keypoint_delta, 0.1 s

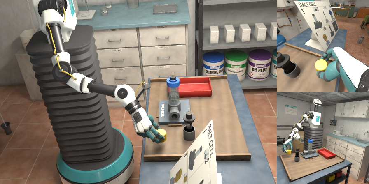R 2 867 970, 60 80 2, 3 0 -100, 37, tips 15 20 124, 24 72 125, 6 72 125, -10 43 56, -22 42 51. Base. Camera 949, -6 56 83, 100 10 0

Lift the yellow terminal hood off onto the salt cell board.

R500520501501500484500499514t504537487i497479494m500480493r500499500l500500500 B500500500
